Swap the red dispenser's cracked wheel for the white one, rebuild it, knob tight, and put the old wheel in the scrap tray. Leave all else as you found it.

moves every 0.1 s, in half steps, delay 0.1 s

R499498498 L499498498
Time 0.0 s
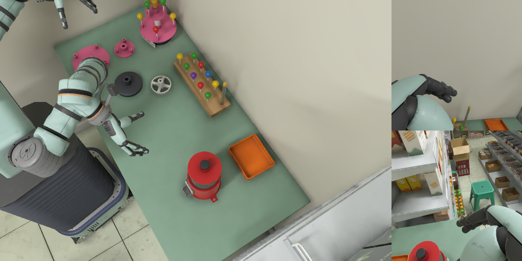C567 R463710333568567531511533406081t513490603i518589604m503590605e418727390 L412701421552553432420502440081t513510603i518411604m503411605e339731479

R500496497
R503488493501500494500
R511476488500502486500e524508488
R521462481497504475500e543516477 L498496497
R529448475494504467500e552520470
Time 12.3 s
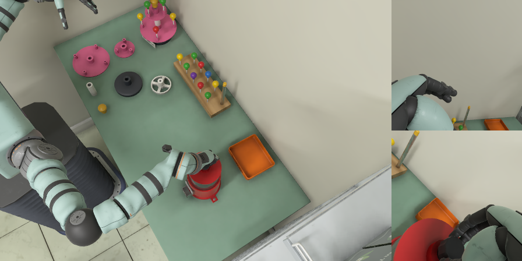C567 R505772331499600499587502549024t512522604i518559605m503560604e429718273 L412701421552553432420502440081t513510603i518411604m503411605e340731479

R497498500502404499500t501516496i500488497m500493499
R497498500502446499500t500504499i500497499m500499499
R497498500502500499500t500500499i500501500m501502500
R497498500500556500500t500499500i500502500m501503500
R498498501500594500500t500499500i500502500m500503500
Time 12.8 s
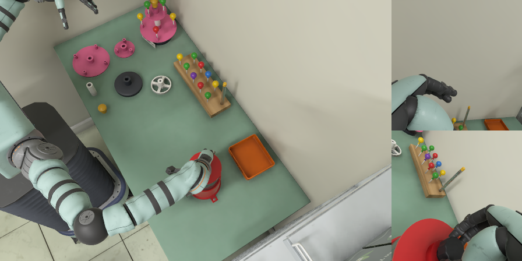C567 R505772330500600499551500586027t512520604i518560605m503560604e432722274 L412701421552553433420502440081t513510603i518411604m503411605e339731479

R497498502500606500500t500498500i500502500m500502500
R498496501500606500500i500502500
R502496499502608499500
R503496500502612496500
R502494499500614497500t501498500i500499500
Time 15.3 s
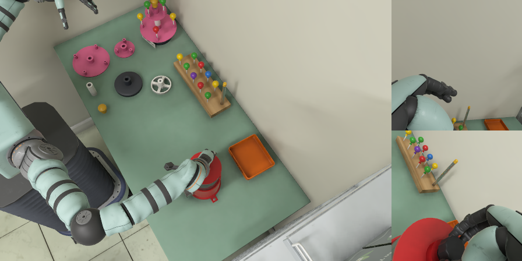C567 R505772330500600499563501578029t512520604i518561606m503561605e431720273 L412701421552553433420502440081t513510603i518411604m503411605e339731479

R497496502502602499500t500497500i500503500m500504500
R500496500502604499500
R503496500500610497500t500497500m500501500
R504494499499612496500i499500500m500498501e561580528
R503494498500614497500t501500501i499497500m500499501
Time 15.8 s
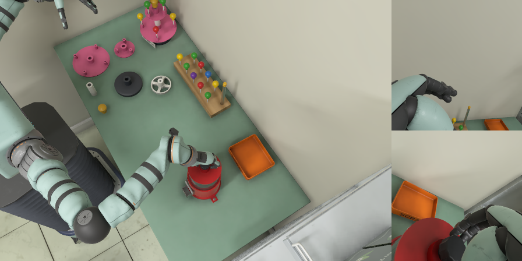C567 R505772331499600500599501490035t512517604i518564606m503565605e433721274 L412701421552553433420502440081t513510603i518411604m503411605e339731479

R499494498500612500500t501504501i499494500m500496501
R497496500498608501500i500494500m500495500
R497494502496568501500t500499500m500494500
R497494502496520498500t501508499i500495499m500498499
R494498499498464501500t502519495i500489497m500496498
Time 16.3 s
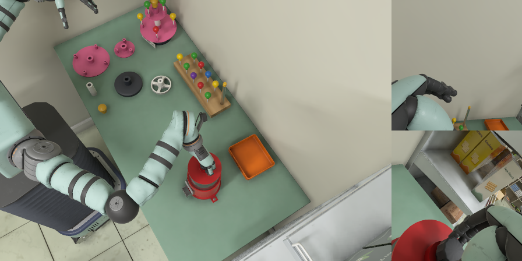C567 R506772331500600500560500420029t512517605i518558606m503559606e448735288 L412701421552553432420502440081t513510603i518411604m503411605e340731479

R493498497500418503500i500489496
R493498497500396500500t501515496
R494498499500388500500t499516496i499489497
R496496501500384500500t499518495i499487496m500496499
R496498501500386500500t499521493i499484495m501494498
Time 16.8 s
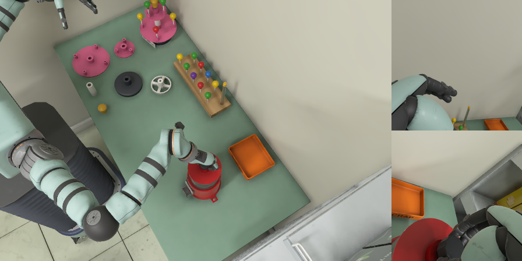C567 R505772331499600499599501489024t514521604i518558605m503559604e437727276 L412700421552553432420502440081t513510603i518411604m503411605e340731479

R494498499500390500500i499483495
R496496498503392500500t501518494i499484495
R498496497503392500500t502517495i499485496
R498496497502392499500t502515495i499487496m500494498
R497496500502424499500t500507498i499494498m500498499
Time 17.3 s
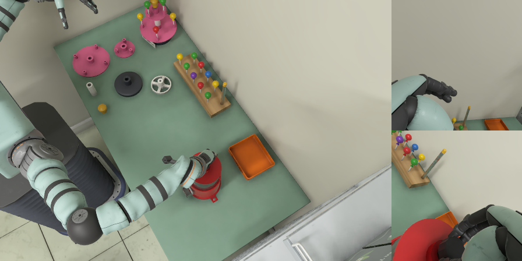C567 R505772330500600499561501579024t513522604i519558605m504559605e430718273 L412701421552553432420502440081t513510603i518411604m503411605e340731479

R497496500503474500500t499500500i500501500m500501500
R497496500500532500500t499500500m500502500
R497496500500580500500t499499500i500502500m500502500
R496496501500602500500t500499500i500502500m500503500
R497496502500606500500t500498500i500502500m500503500 L496498501
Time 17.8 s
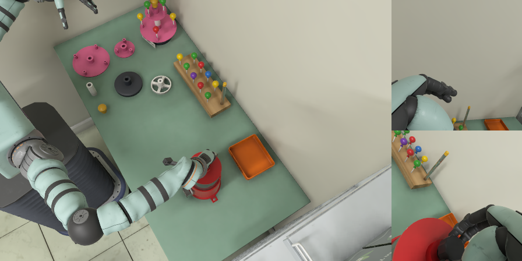C567 R505772330499600499573501568029t512520604i519561605m504561604e430719273 L412701421552553432420502440081t513510603i518411604m503411605e339731479

R500496503502606499500
R503496500500610497500
R503494498500612497500t500498500m500499500e561586521
R502496496500614497500t501500500i499500500m500501500
R499496498498610497500t501503500i499496500m500496500
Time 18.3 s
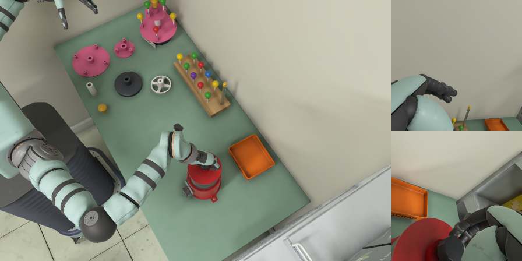C567 R506772330499600501596501473033t512518604i519562605m504563605e436726275 L412701421552553433420502440081t513510603i518411604m503411605e339731479

R497496502497604500500t501499500
R498494504497574500500i499496500
R500494503497534500500m500496500
R496496501497508500500t502515497i499492498
Rt503532489i499481493m500492497
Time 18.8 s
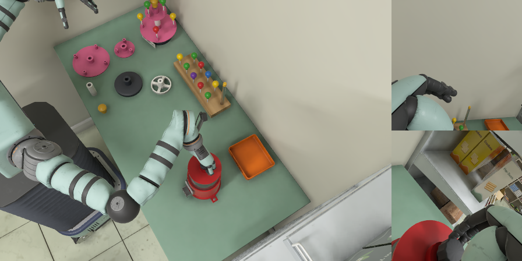C567 R506772331500600500560500420029t513517604i517558605m504559605e448736289 L412701421552553432420502440081t513510603i518411604m503411605e339731479

Rt505542479i499473488m500487495
R496498498501472502500t504537482i499475489m500489495
R495498496501428502500t503535484i499476490m501488496
R495498496501398502500t502530488i496481493m501489497
R497498495500388500500t501523492i492489496m501493498
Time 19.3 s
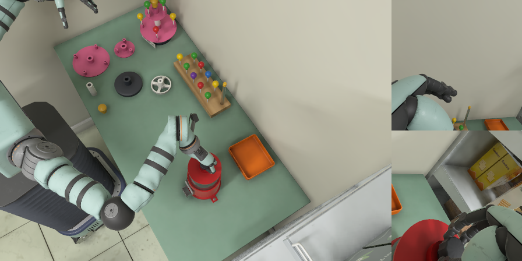C567 R506772331499600500578501437020t514522604i525552604m503558604e445736283 L412701422552553432420502440081t513510603i518411604m503411605e339731479

R495498496500386500500t501516496i492494498m500495499
R493500497498386501500t500511497i496495498m500497499
R494500495500388500500t499507499i498495499m501497500
R497498492502392499500t498503499i499496499m501497499
R500498493502394499500
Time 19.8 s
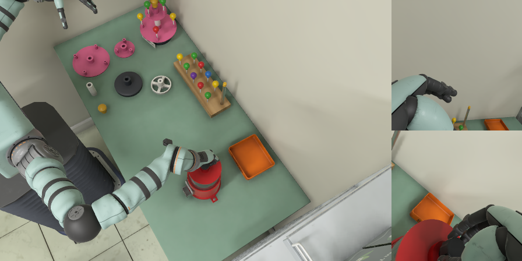C567 R505772331499600499589502545024t515523604i519558605m503561605e429715274 L412701421552553432420502440081t513510603i518411604m503411605e339731479

R501498494502392499500t497505499i499493499m501495499
R499498496502414499500t498503500i499497500m500498500
Rt500501500i500501500m500501500
R500498497500518500500t500500499i500502500m500502500
R502498499500572500500t499499500i500502500m500503500
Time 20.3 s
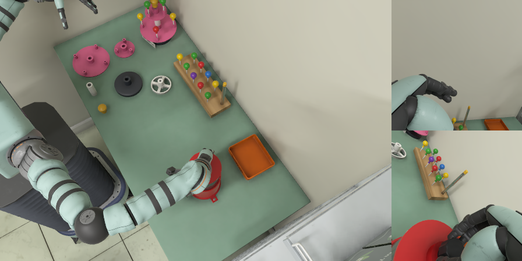C567 R505772331500600500542500591025t516521604i519558605m503560605e433722274 L412701421552553432420502440081t513510603i518411604m503411605e339731479

R499498498500600500500t499498500i500502500m500503500
R496496501502602499500t499498500i500502500m500503500
R497496502502602499500t500498500m500501500
R501496502499606498500i500501500
R503496498500610497500e560604509
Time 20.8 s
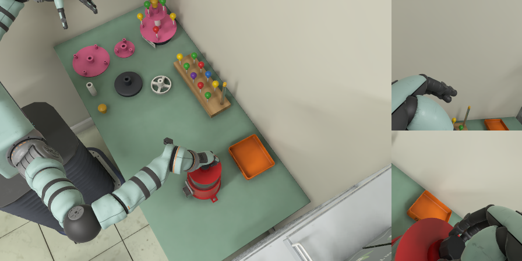C567 R505772331498600499598502522032t515518604i519562605m503564605e429715274 L412701421552553433420502440081t513510603i518411604m503411605e339731479

R504494495500614497500t500498500
R500494497499614498500t498503500i498495500m500495500
R497496502497612500500
R497494507496592498500t499500500i499496500m500495500
R499492506t501508499i500496499m501499499e522492541
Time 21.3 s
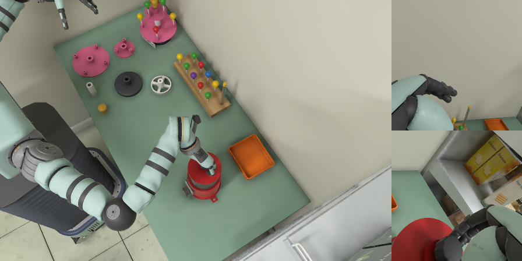C567 R506772330499600501568501427029t512517604i518559606m503560605e446738284 L412701421552553433420502440081t513510603i518411604m503411605e339731479

R496496501498492501500t503521495i500488497m501496498e498492497
R493498497501440502500t503527491i499483494m500493497e476494458
R495498496501404502500t502520494i499487496m500494498
R495498496500390500500t501523493i499483495m500492498
R494498499500386500500t500523492
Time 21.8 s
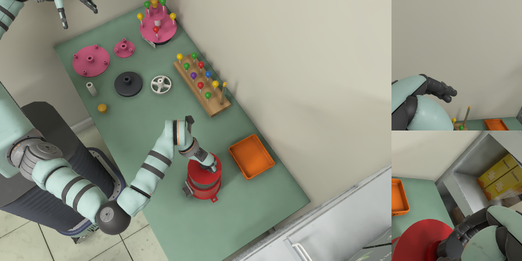C567 R506772331499600500591501458024t515521604i518558605m503558604e443734281 L412701421552553432420502440081t513510603i518411604m503411605e339731479

R494498502500386500500t498522493i499485496m501494499e434404476
R493498500500386500500t497517495i499487496m501495499
R496498498503392500500t498512497i500489497m501496499
R498498497502394499500t499506498i500492498m500496499
R498498497502392499500t499505499i500494499m500497500
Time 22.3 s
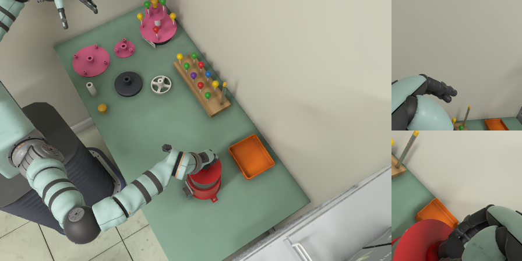C567 R505772331499600499587501549024t512522604i518558605m503559605e429716274 L412701421552553432420502440081t513510603i518411604m503411605e340731479

R498498497503404500500t499504499i499496499m500498499
R497498500503446500500t500501500i500499500m500499500
R497498500500500500500t500501500i500501500m500501500
R497498500500556500500t499500500i500501500m500502500
R497498500500594500500t499499500i500502500m500503500
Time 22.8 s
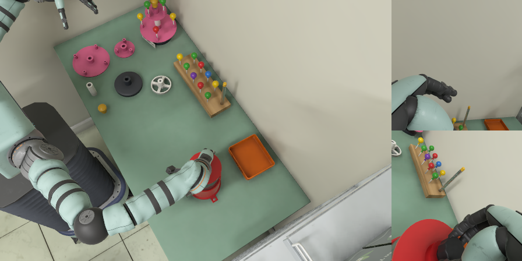C567 R505772330500600499551500586028t513520604i518560606m503560605e433722274 L412701421552553433420502440081t513510603i518411604m503411605e340731479

R496496501500604500500t500498500i500502500m500503500
R497494502500602500500t500496500i500503500m500503500
R501496502502604499500t500497500
R503496498500610497500
R504496495500614497500t501499500i499500500m500499500
